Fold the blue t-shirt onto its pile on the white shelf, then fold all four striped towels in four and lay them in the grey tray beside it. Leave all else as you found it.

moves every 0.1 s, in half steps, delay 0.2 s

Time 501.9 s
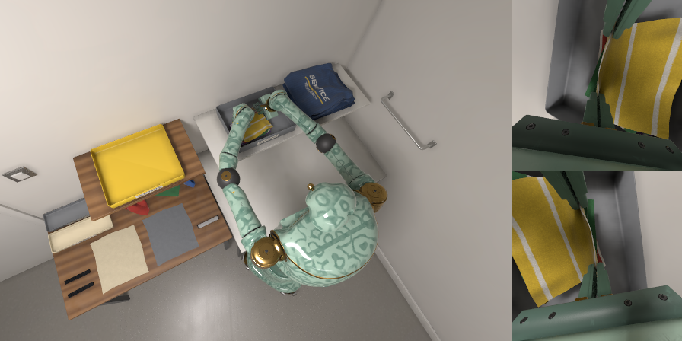C567 R522788455466588533459454579003e597765399 L498788442493588547541545421002e488749345

R495498507500500500506 L497500506500500500508
R495496507500500500506 L496496509501500502515
R495494507 L496494509
R495492507500500500515 L495492507500500500510
R497492506 L495492507
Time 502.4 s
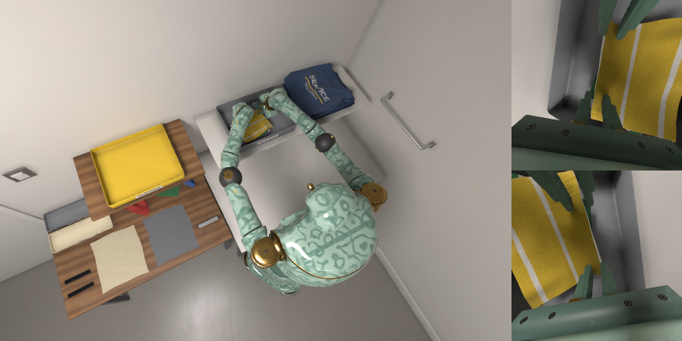C567 R521788457466588533459455579020e596763399 L497788444493588547541545421020e490749346

R499490505 L496490505
R499486503501500502500 L499484503
R499480498501500502503 L500478500503500501503
R501474497 L501474497
R501468497 L501470497
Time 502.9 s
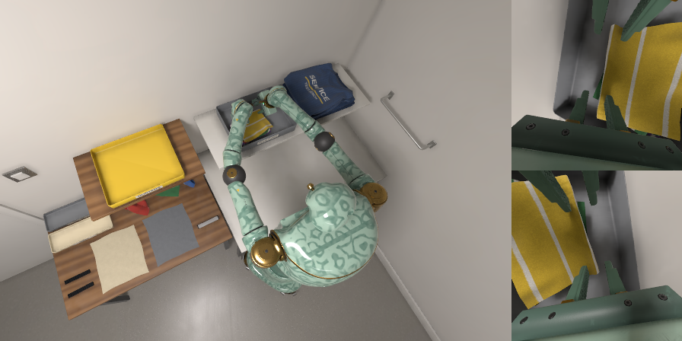C567 R520785459465588533459455579033e594760398 L496785446493588547541545421033e494747348

R501466497503500501500 L501466497
R502466496503500501503 L502464496501500502503
R503466498 L502466496
R503468494500500500503 L501470495500500500503
R510472485499500498500 L505472485
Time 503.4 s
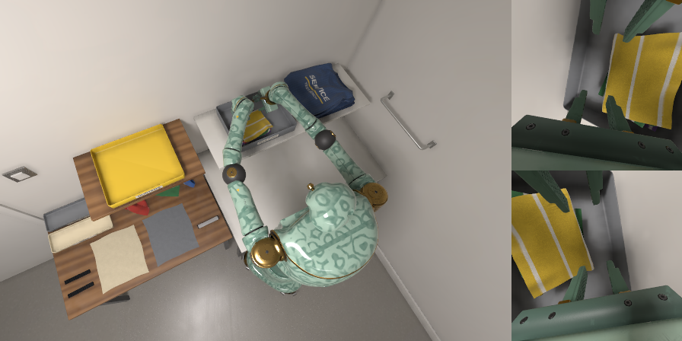C567 R521777458465587534459453578036e593756398 L496777445493587548541547421036e493743348

R516472477498500497500 L509472472497500502503
R527474463497502495500 L516474456494498501500e462484478
R535476449497502495505 L521476441
R540482446497502495500 L522482434493498500500
R539486445497500495504 L522488434493498500507
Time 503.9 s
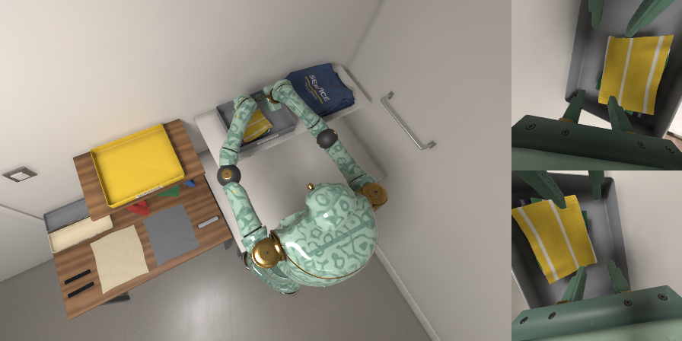C567 R525770452467589533459455579044e595755400 L499770438492588546541545421042e489740345

R537494448 L522494439
R539500452496500498505 L520498440496500500504
R537502453 L519502441495500499500
R539502452496500498504 L517502442495500499504
R538502450495500496500e554482517 L517502442
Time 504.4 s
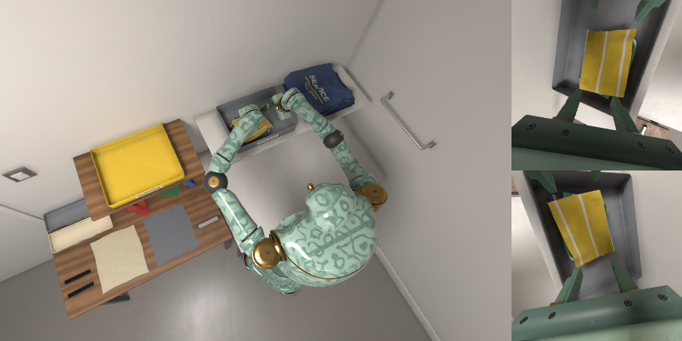C567 R535767438470590532458458580053e605762403 L504767422491590543542542420053e476737337

R540502449495500496504e558474517 L518502439497500499505
R542502450 L518502436497500499500
R544504449496500498505 L519502433495500499504
R544502449 L517502434
R544504449496500498504 L516504435496500500504
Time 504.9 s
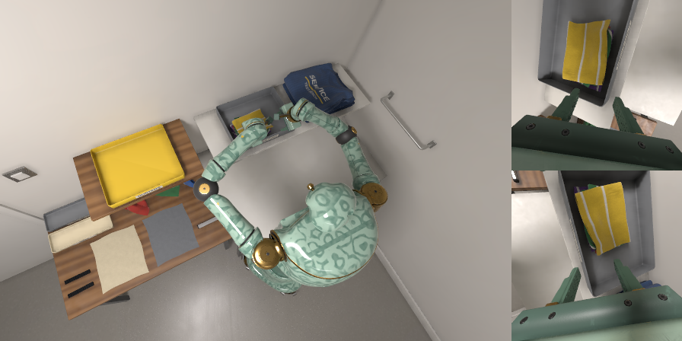C567 R546768425471591530458460581066e619759407 L509768406492591541542540419066e468735329

R544504449495502496500 L517504434
R542504452e538484501 L515504438496500498500
R529504469 L509504460
R512502488 L504502484497500499500
hold
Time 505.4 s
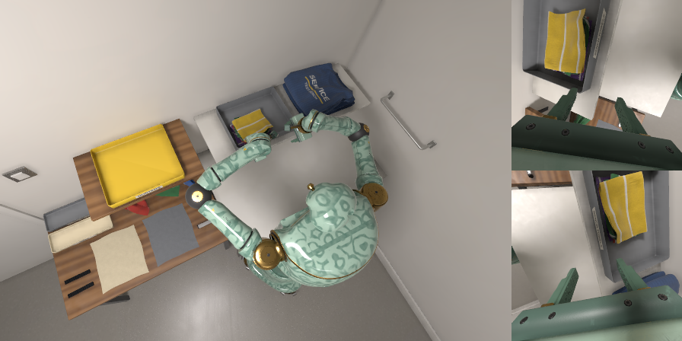C567 R557768412473592529458462582070e632754408 L513768389492592539543538418070e463731322

hold
R476504507496500498500 L500498500
R453508516494500494500
R444514519493500492500
R448516519493502492500
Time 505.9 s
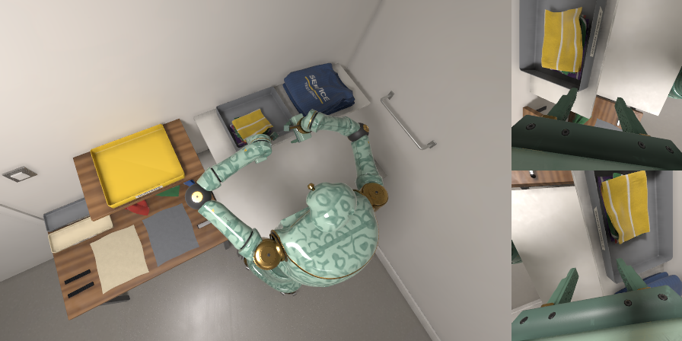C567 R554769413475593527457464583070e631754408 L513768389492592538543537418070e463730321

R456516516494502494500
R462514511494500494500
R467516507494500494500
R471518505494502494500e460510491
R477522500495502496500
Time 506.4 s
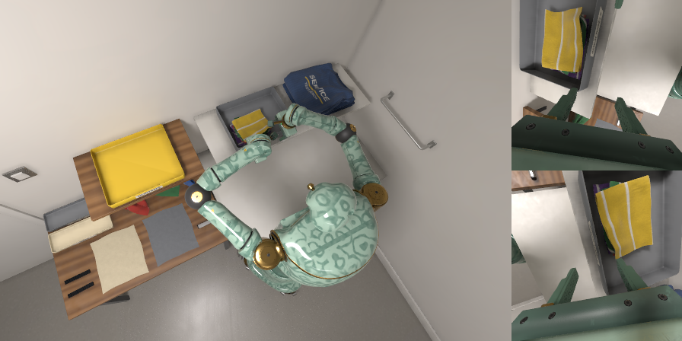C567 R542774418482596521455473585070e617754407 L513769389492592538543537418070e463730321

R480522498498500497500
R485522497498500497500
R485524497496500498500
R486526496496500498500
R489526497496500498500
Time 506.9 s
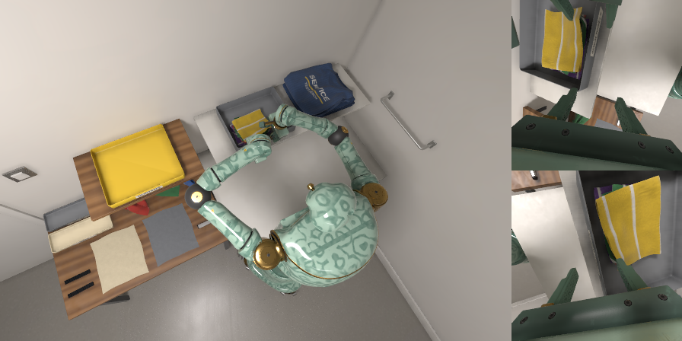C567 R536780418486598517455479587070e609757405 L513769389492592538543537418070e463730321

R492528498498500497500
R495526496498500497500
R498516497
hold
hold
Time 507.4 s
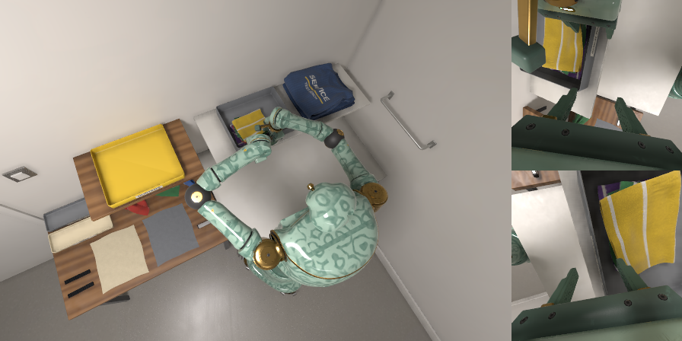C567 R533787417489598514454483587070e606761403 L513769389492592538543537418070e463730321

hold
hold
hold
R502498499
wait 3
R500514500504500502500
R501528502507500505500
R504532502510500506500e511544496
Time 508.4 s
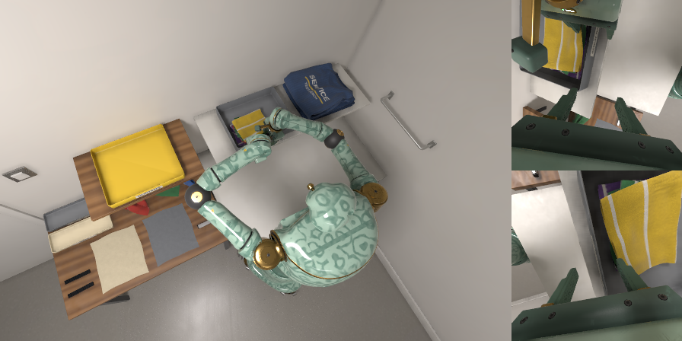C567 R534788417489598514454482587070e606761403 L513769389492592538543537418070e463730321

R504528502510500506500e510542494
R504524502510500506500
R501520502510500506500
R502516503510500506500
R502510503510500506500
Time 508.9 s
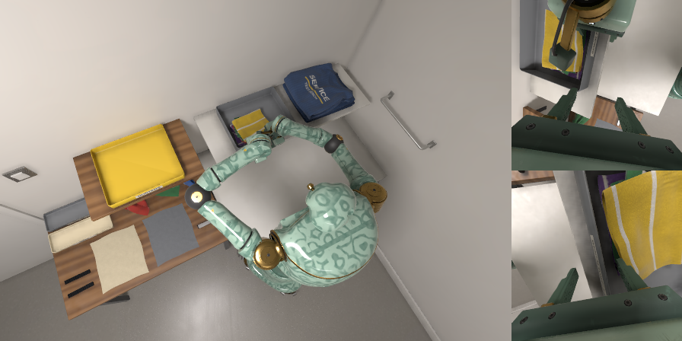C567 R534796418484596523456472585070e609771402 L513769389492592538543537418070e463730321

R503506505506500503500
R502502508
R500500512
R498500513
R498502513
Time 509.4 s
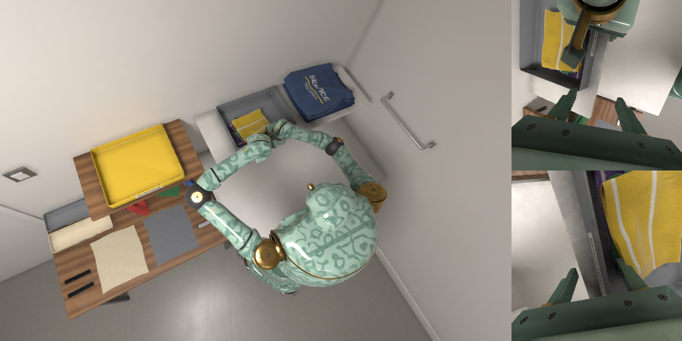C567 R535798420481594529457466583070e611775401 L513769389492592538543537418070e463731321

R502500511
R506500506
R507500505
R509500504
R512500505
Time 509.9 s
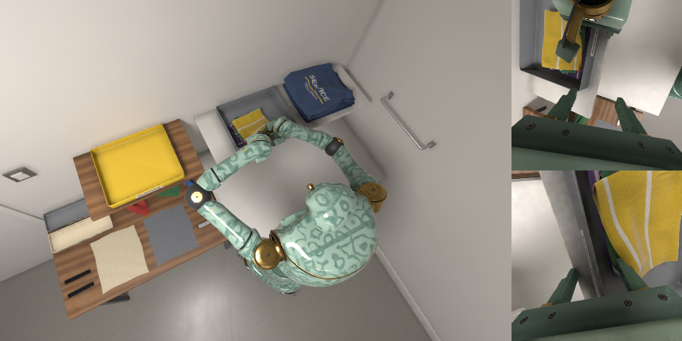C567 R535798423481594529456466583070e611776401 L513769389492592538543537418070e463730321

R514500504
R512500505
R512500505
R514500504
R515500505
